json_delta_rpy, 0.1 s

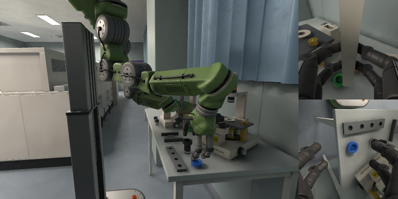R 370 -439 947, -2 47 -88, 0 88 47, 84, tips 18 -53 147, 18 47 147, -18 47 147, -18 -47 147. L 525 -8 969, 74 63 -25, 64 -77 -1, 15, tips 18 16 146, 18 -15 146, -18 -15 146, -18 16 145. Base. Camera 164 -934 1195, 10 98 -17, 99 -10 -2

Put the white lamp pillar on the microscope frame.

{"right": {"position": {"x": 13.5, "y": 22.8, "z": 11.5}, "rotation": {"roll": 2.9, "pitch": 0.6, "yaw": 0.1}, "grip": 0.57, "thumb": {"thumb_x": 0.0, "thumb_y": 2.4, "thumb_z": -0.1}, "index": {"index_x": 0.0, "index_y": 1.4, "index_z": -0.1}, "middle": {"middle_x": 0.0, "middle_y": 1.4, "middle_z": -0.1}, "ring": {"ring_x": 0.0, "ring_y": -1.4, "ring_z": -0.1}}, "left": {"position": {"x": -0.3, "y": 0.6, "z": 0.2}, "grip": 0.00}}
